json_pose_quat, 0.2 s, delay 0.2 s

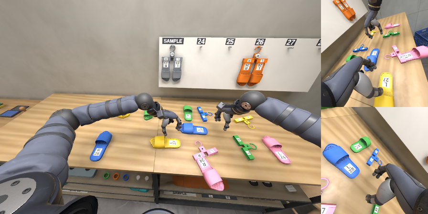R 610 -162 95, -13 -11 -99, 92 35 -16, 61, tips 15 9 124, 24 85 125, 6 85 125, -10 40 66, -22 39 60. L 477 85 93, -18 -21 -96, -75 66 0, 60, tips 15 -10 124, 23 -84 125, 7 -85 125, -10 -40 66, -21 -39 60. Base. Head 19 40. Camera 131 28 542, 73 25 -64, 32 -95 0
{"right": {"position": [0.610, -0.162, 0.095], "rotation": [0.021, -0.563, -0.822, 0.084], "gripper": 0.061, "thumb": [0.015, 0.009, 0.124], "index": [0.024, 0.085, 0.125], "middle": [0.006, 0.085, 0.125], "ring": [-0.010, 0.040, 0.066], "little": [-0.022, 0.039, 0.060]}, "left": {"position": [0.477, 0.085, 0.093], "rotation": [0.126, 0.406, -0.903, 0.058], "gripper": 0.060, "thumb": [0.015, -0.010, 0.124], "index": [0.023, -0.084, 0.125], "middle": [0.007, -0.085, 0.125], "ring": [-0.010, -0.040, 0.066], "little": [-0.021, -0.039, 0.060]}, "base": [0.000, 0.000, 0.000], "head": [0.330, 0.697]}

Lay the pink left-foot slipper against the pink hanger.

{"right": {"position": [0.647, -0.192, 0.087], "rotation": [-0.005, -0.790, -0.609, 0.071], "little": [-0.021, 0.039, 0.059]}, "left": {"position": [0.481, 0.089, 0.091], "rotation": [0.127, 0.406, -0.903, 0.057], "ring": [-0.010, -0.040, 0.065]}, "head": [0.332, 0.697]}
